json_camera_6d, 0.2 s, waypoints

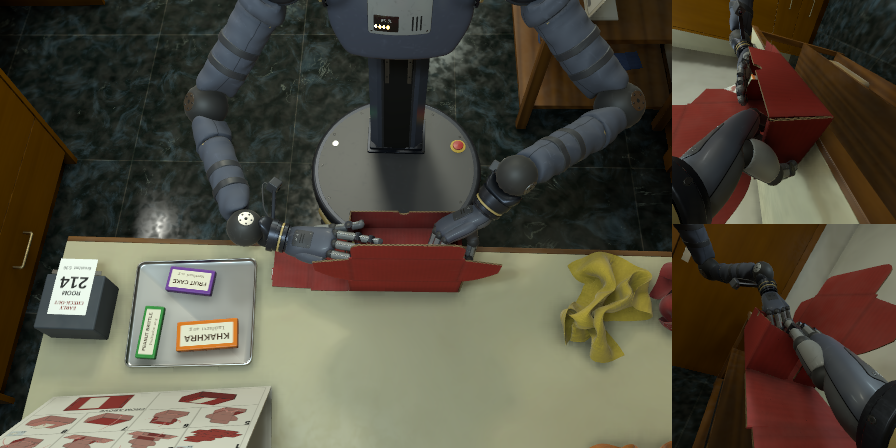R 33 57 1307, 72 35 60, 65 -4 -75, 29, tips 55 104 74, 27 144 97, 4 153 102, -17 144 98, -40 123 85. L 227 78 1262, 3 89 45, 100 1 -8, 29, tips 15 -23 124, 21 -69 126, 4 -66 125, -12 -66 122, -27 -69 109. Base. Camera 1218, -7 -42 -90
{"right": {"position": [0.033, 0.057, 1.307], "rotation": [0.236, -0.937, 0.259, 0.655, -0.044, -0.755], "gripper": 0.029, "thumb": [0.055, 0.104, 0.074], "index": [0.027, 0.144, 0.097], "middle": [0.004, 0.153, 0.102], "ring": [-0.017, 0.144, 0.098], "little": [-0.040, 0.123, 0.085]}, "left": {"position": [0.227, 0.078, 1.262], "rotation": [0.078, -0.453, 0.888, 0.997, 0.012, -0.082], "gripper": 0.029, "thumb": [0.015, -0.023, 0.124], "index": [0.021, -0.069, 0.126], "middle": [0.004, -0.066, 0.125], "ring": [-0.012, -0.066, 0.122], "little": [-0.027, -0.069, 0.109]}, "base": [0.000, 0.000, 0.000]}

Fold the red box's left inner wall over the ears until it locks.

{"right": {"position": [0.033, 0.059, 1.314], "rotation": [0.234, -0.941, 0.246, 0.658, -0.033, -0.752], "gripper": 0.031, "thumb": [0.057, 0.103, 0.076], "index": [0.027, 0.144, 0.097], "middle": [0.004, 0.153, 0.102], "ring": [-0.017, 0.145, 0.098], "little": [-0.041, 0.119, 0.089]}, "left": {"position": [0.229, 0.079, 1.261], "rotation": [0.079, -0.454, 0.887, 0.997, 0.012, -0.082], "gripper": 0.028, "thumb": [0.015, -0.023, 0.124], "index": [0.021, -0.068, 0.126], "middle": [0.004, -0.063, 0.125], "ring": [-0.012, -0.061, 0.122], "little": [-0.027, -0.064, 0.109]}, "base": [0.000, 0.000, 0.000]}
